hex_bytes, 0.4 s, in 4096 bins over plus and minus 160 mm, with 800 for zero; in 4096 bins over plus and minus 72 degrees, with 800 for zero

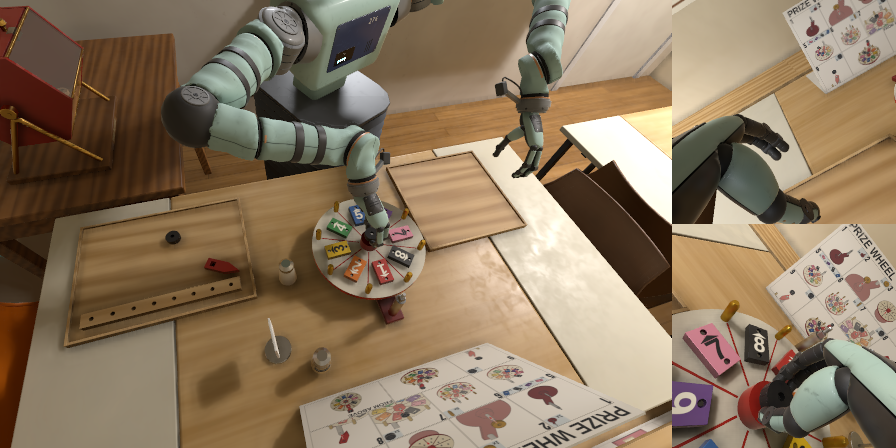R 122 606 379, 0 100 2, 44 1 -90, 23, tips 13 21 104, 18 57 105, 3 57 105. L 434 514 528, -27 96 -13, -40 1 92, 57, tips 13 -4 104, 18 -74 105, 4 -74 105. Base. Camera 706, 5 83 55, 100 -7 0

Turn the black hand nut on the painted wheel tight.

80180A8007F8804B12E42800800800800800800800800800800800800800800800483800800800800800800800800800800800800
